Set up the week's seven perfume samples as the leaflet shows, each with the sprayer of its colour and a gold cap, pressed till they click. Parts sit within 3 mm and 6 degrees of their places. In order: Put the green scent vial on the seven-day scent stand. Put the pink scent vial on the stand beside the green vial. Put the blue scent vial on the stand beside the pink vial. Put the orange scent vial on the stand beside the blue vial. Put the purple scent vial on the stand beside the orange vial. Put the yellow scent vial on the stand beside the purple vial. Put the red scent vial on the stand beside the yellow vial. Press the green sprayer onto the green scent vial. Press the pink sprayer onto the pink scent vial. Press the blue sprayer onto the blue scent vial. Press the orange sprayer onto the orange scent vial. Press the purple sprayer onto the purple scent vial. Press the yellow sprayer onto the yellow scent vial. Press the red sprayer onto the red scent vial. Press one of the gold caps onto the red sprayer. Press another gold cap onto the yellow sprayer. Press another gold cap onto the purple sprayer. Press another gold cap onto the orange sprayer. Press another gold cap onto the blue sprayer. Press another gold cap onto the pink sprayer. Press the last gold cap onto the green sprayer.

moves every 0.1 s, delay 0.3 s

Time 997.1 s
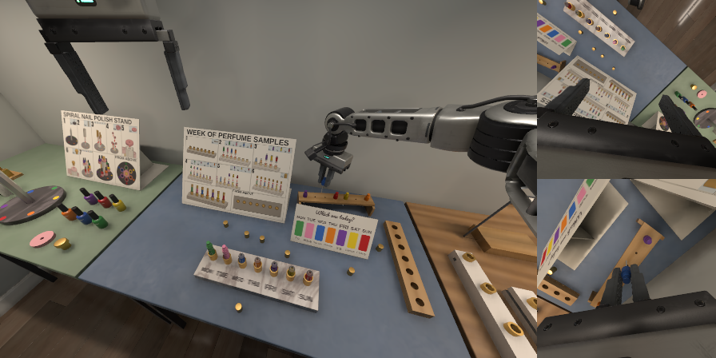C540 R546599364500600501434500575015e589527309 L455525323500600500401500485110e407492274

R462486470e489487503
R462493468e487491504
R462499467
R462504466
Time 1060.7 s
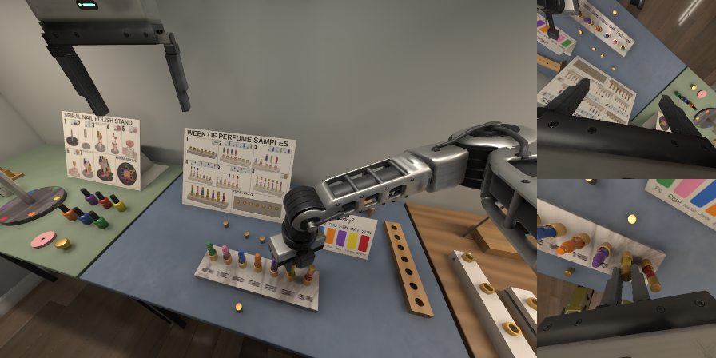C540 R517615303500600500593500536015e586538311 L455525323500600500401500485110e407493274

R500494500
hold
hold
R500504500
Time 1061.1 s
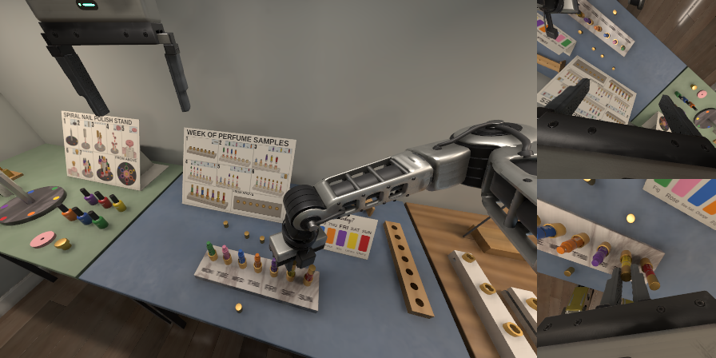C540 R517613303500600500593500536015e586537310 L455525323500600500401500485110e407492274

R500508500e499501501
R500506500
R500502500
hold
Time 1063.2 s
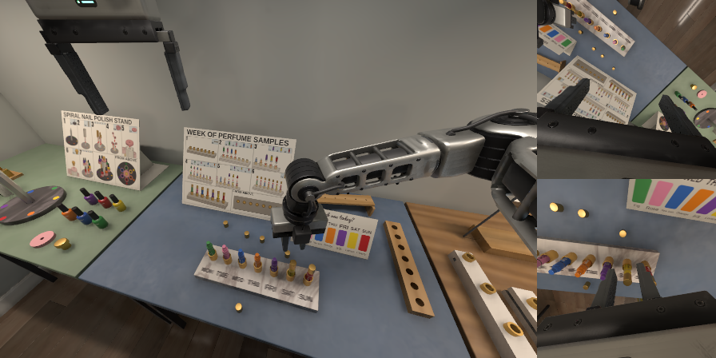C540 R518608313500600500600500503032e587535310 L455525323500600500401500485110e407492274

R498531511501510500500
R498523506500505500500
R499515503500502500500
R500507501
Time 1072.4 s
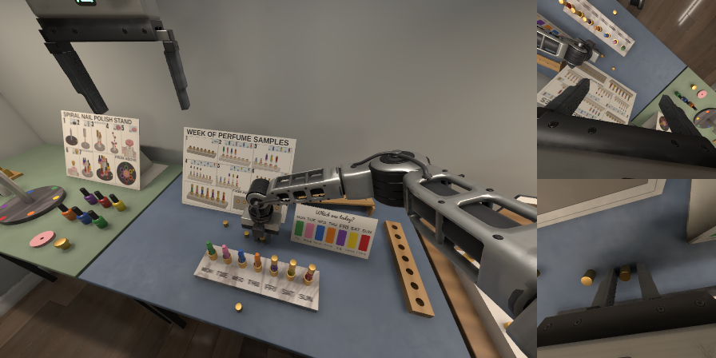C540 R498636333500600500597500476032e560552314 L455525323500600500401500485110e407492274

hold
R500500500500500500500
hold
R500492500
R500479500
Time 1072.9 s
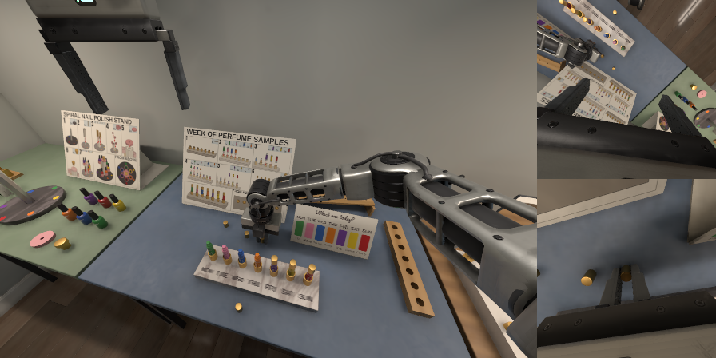C540 R497636333500600500597500476015e561552314 L455525323500600500401500485110e407492274

R500470498
R500470495e507481503
R500470488e506480503
R498469478
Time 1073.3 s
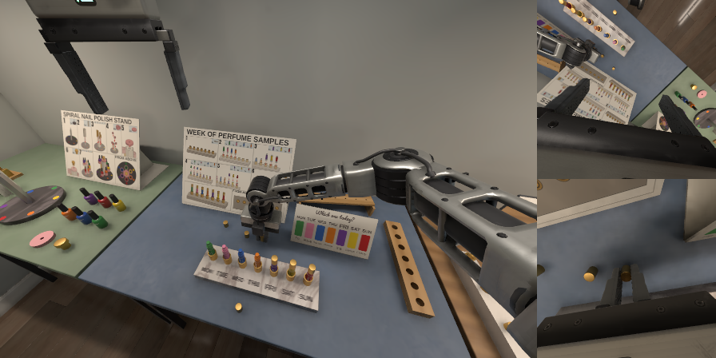C540 R497630333500600500597500476015e563548315 L455525323500600500401500485110e407492274

R498467471
R498467469
R498471469
R498477470
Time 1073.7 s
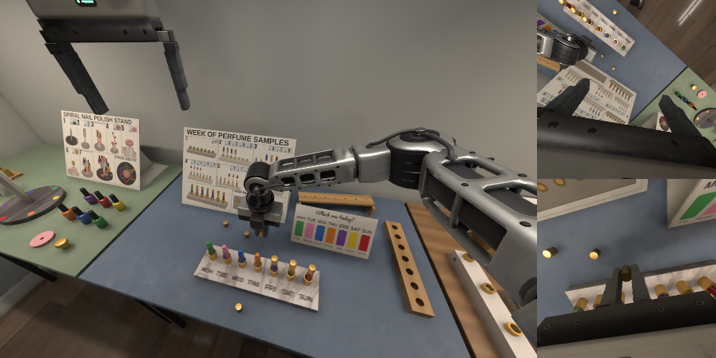C540 R497616326500600500597500476015e566540316 L455525323500600500401500485110e407492274

R498486474
R497496480
R497502488
R499504495
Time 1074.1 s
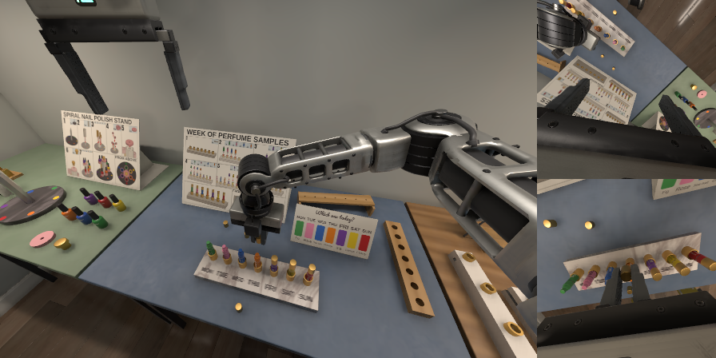C540 R496605313500600500597500476015e566535316 L455525323500600500401500485110e407492274

R500504499
hold
hold
hold
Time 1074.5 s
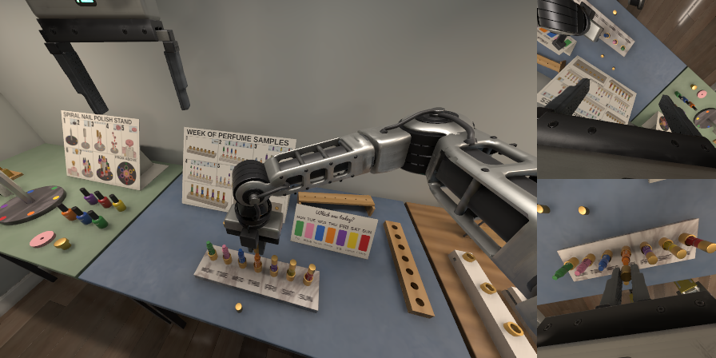C540 R495605308500600500597500476015e565536316 L455525323500600500401500485110e407492274

R499506500
R499511500
R500513500
R500513500
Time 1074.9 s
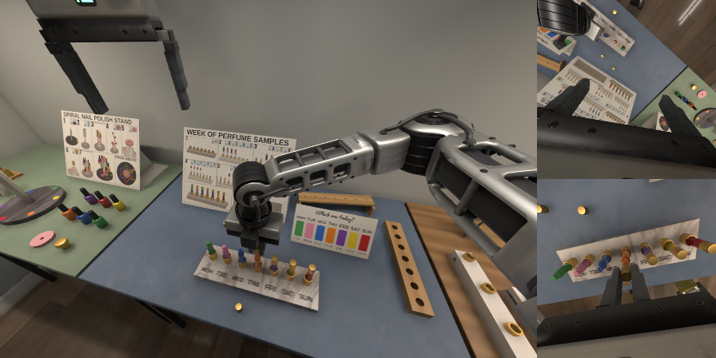C540 R495606308500600500597500476015e565536316 L455525323500600500401500485110e407492274

R500513500
R500512501
R500510500
R500509500
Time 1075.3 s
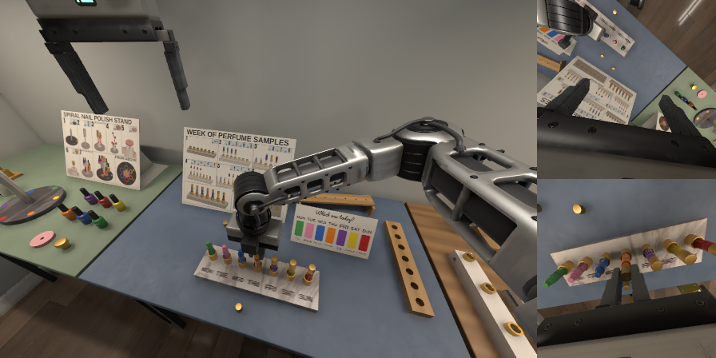C540 R495612308500600500597500476015e564540316 L455525323500600500401500485110e407492274

hold
hold
R501500499
R501494499
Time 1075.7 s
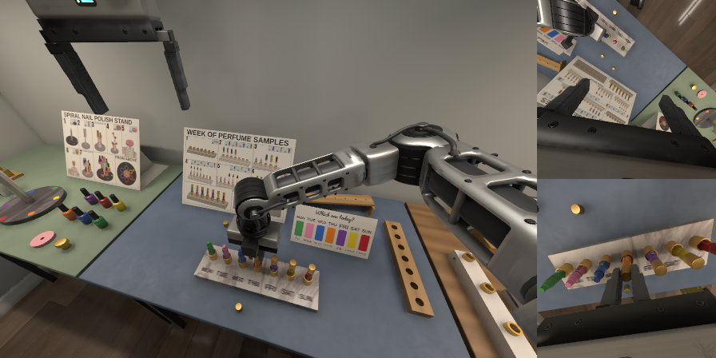C540 R494614309500600501597501476015e564541316 L455525323500600500401500485110e407492274

R500493500
hold
R500498500
hold
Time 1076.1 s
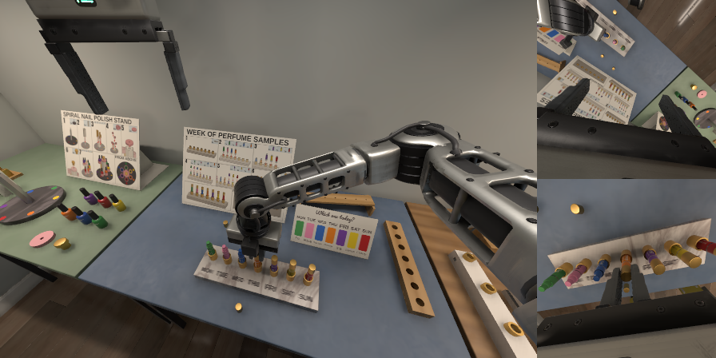C540 R495612308500600500597500476015e564540316 L455525323500600500401500485110e407492274

hold
hold
R500505500
R500510500
R500508500
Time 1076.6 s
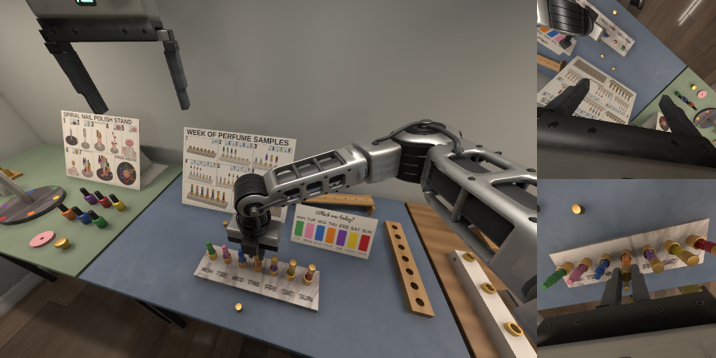C540 R495612308500600500597500476015e564540316 L455525323500600500401500485110e407492274

hold
hold
hold
L500501501
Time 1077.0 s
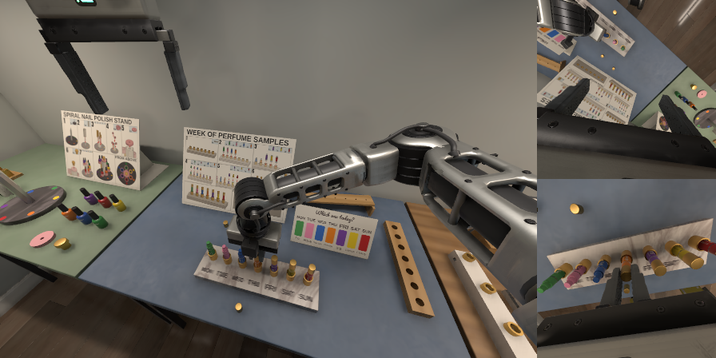C540 R495614309500600500597500476015e564541316 L455525323500600500401500485110e407492274

L502506503e502497499
L504513507e505493498
L505518509500501500500e507491498
L503520510e507491498
L501517509e506492498
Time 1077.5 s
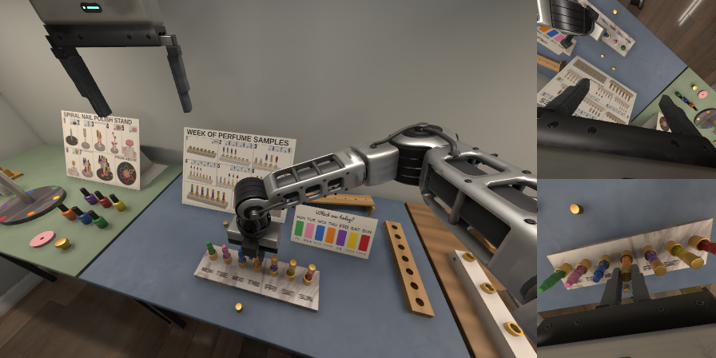C540 R495614309500600500597500476015e564541316 L456528324500600500401500485110e408491274

L500510505500499500500e503495498
hold
L500501501
hold
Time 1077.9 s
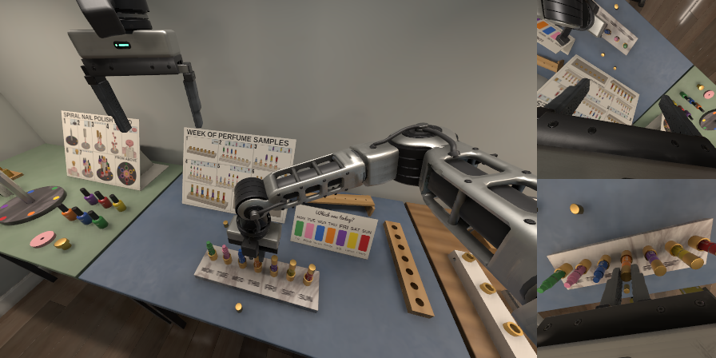C540 R495614309500600500597500476015e564541316 L456535328500600500401500485110e410488273

hold
R501503500500500500517 L500500500500500500460
L499500500500500500460
L499500500500500500460
L500499500500500500462
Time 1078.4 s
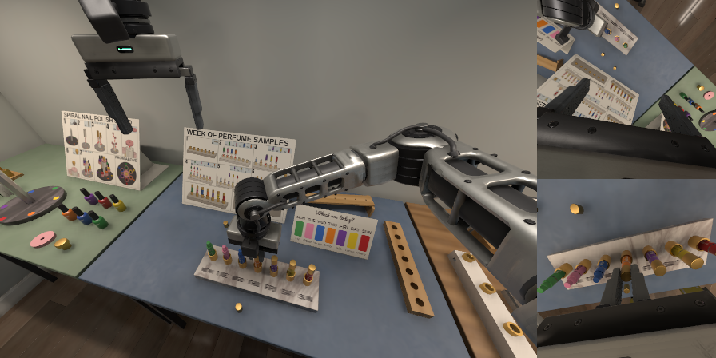C540 R495614309500600500597500476015e564541316 L456535328500600500401500485107e410488273

hold
hold
R500497500
R500488500
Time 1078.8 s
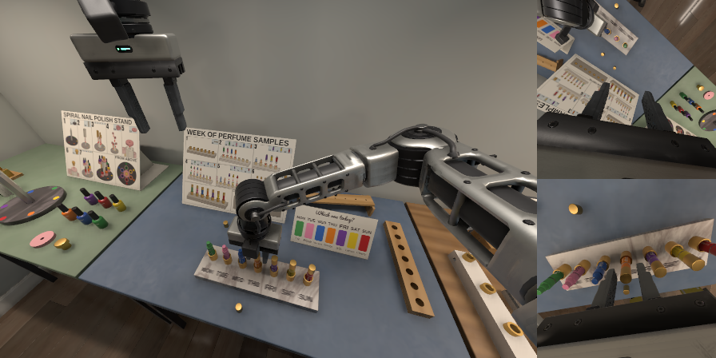C540 R495615309500600500597500476032e564541316 L456535328500600500401500485032e410488273

R501478500e502485501 L501503499
R504469501e507478501 L504511495
R512465503e514479499 L506521490e494504498
R525467507 L509530486e491503498
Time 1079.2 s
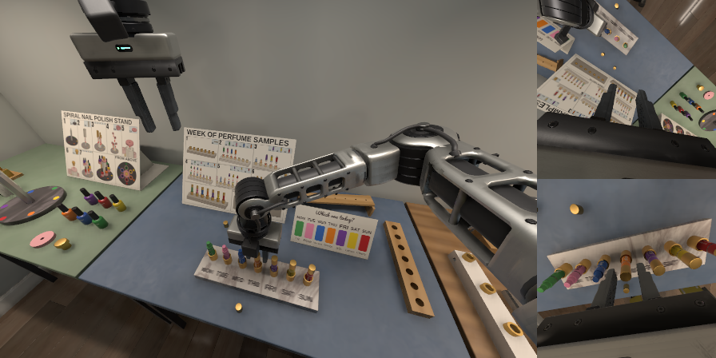C540 R495612308500600500597500476032e565538316 L456535328500600500401500485032e410488273

R536471510 L512536483501499500500e492505500
R541474510 L514542480e494508502
R541474511 L514544479e496508504
R541475511 L514545478e499508507
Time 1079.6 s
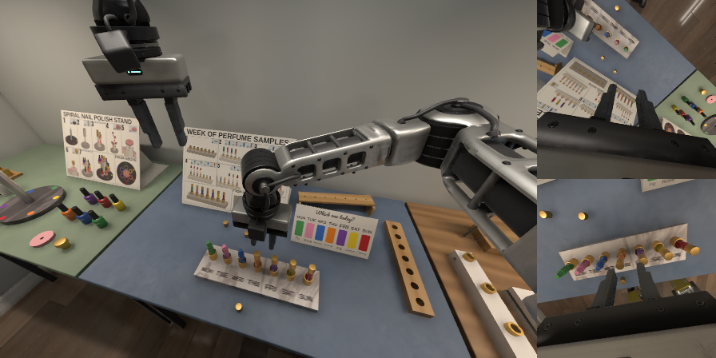C540 R503597311500600500597500476032e577529314 L460546323500600500401500485032e408490273

R542476511 L515545478500499499500e502509509
R541476511 L515545479e506509511
R538478510 L515544479
R532482509 L514545479
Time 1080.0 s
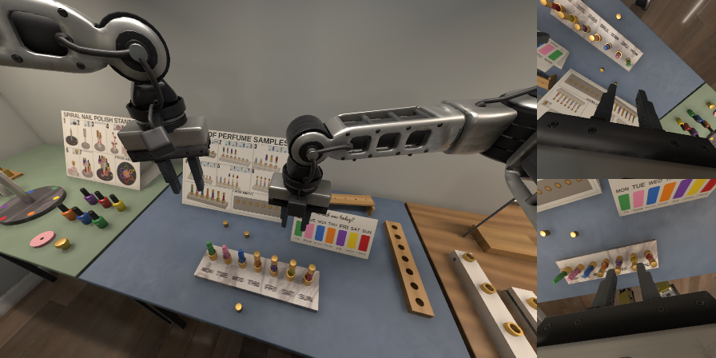C540 R521586315499600500597501476032e595524305 L466565313500600501401500484032e407494276

R523487506 L514545479500499500500
R511494503 L514545479e520513519
R503499501 L514545479e523514520
L514545479e524518520
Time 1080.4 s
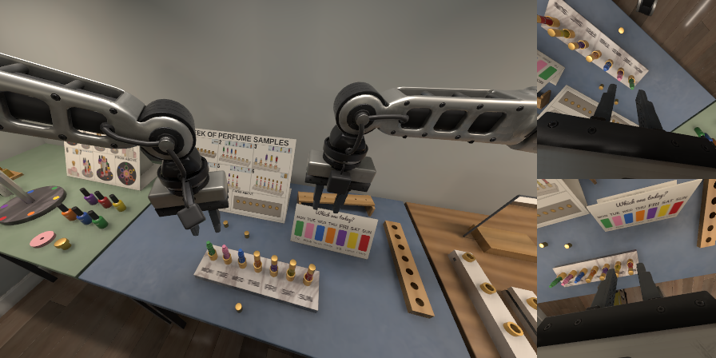C540 R537576319499600500597501476032e606523296 L472585304500600501402500483032e412499283

L514545480500499500500e526522520
L514544481e526527519
L512542483e521531517
L509538486500500499500e510537513
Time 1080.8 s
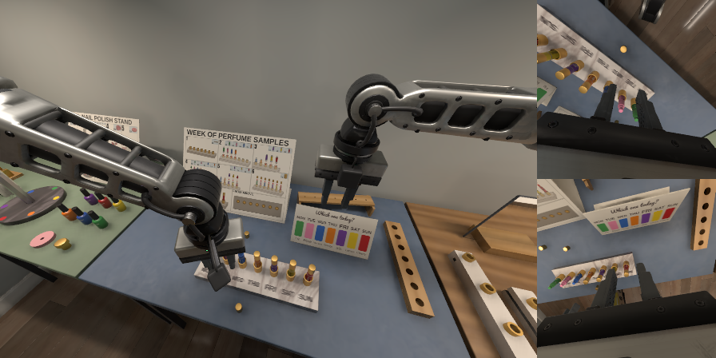C540 R539576320500600500597500476032e607523296 L479605294500600500402500482032e424507291

L506532491e503538508
L503525496e498532504
L502517498e494526501
R500499500
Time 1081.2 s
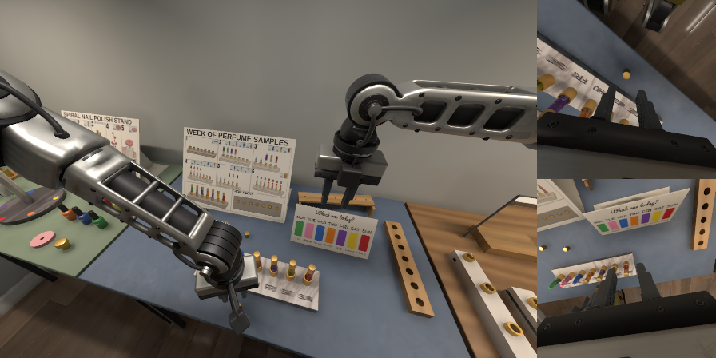C540 R539576320500600500597500476032e607523296 L483624287500600500402500481032e430523297

L499502500
hold
hold
L500507499
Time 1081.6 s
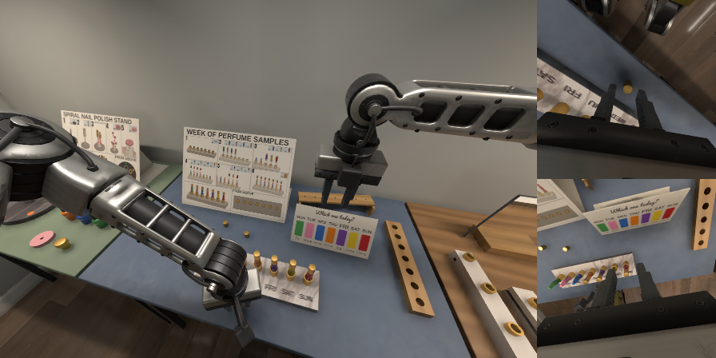C540 R539575320500600500597500476032e607522296 L484629287500600500402500481032e428529298

L499514498e498517500
L499514498e495521498
L500511500e494517498
L500508500
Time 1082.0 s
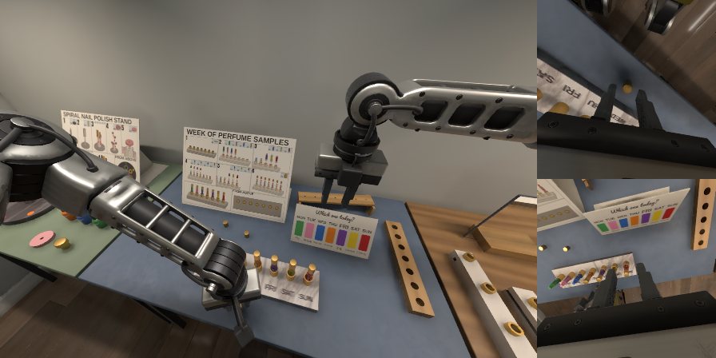C540 R539575320500600500597500476032e607523296 L484631286500600500402500481032e428532298

L500505500
hold
hold
hold
